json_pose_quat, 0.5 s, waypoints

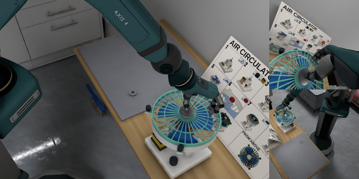R 315 -519 237, 0 0 -100, 42 -91 0, 53, tips 15 13 125, 21 80 125, 4 81 126. Base. Camera -249 -594 926, 59 30 -75, 45 -89 -1
{"arm": {"position": [0.315, -0.519, 0.237], "rotation": [0.001, 0.977, 0.213, 0.000], "gripper": 0.053, "thumb": [0.015, 0.013, 0.125], "index": [0.021, 0.080, 0.125], "middle": [0.004, 0.081, 0.126]}, "base": [0.000, 0.000, 0.000]}

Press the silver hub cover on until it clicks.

{"arm": {"position": [0.315, -0.521, 0.231], "rotation": [0.003, 0.977, 0.213, 0.000], "gripper": 0.052}}
